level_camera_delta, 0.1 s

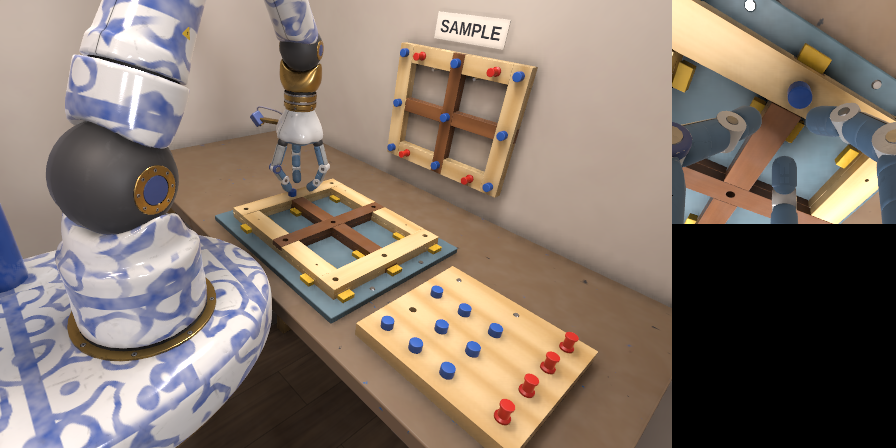R -54 354 758, 0 100 0, 76 1 65, 35, tips 0 -25 147, 22 13 146, -22 13 146. Base. Camera 1276, 3 51 86, 100 -6 0

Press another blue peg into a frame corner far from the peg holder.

R537498458500500500501t500501499i500501500m500500500 B500500500
